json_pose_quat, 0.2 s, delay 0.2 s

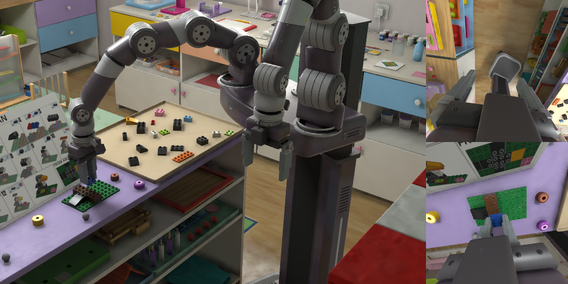R 543 -286 836, -2 0 -100, -93 -37 2, 24. L 302 281 1075, 0 0 -100, 30 -95 0, 94. Base. Camera 1082 1265 1777, -48 -75 -45, -85 53 1
{"right": {"position": [0.543, -0.286, 0.836], "rotation": [0.005, 0.827, -0.562, -0.007], "gripper": 0.024}, "left": {"position": [0.302, 0.281, 1.075], "rotation": [0.001, -0.988, -0.152, 0.001], "gripper": 0.094}, "base": [0.000, 0.000, 0.000]}

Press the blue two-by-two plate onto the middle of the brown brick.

{"right": {"position": [0.552, -0.285, 0.818], "rotation": [0.002, 0.826, -0.563, -0.002], "gripper": 0.013}}
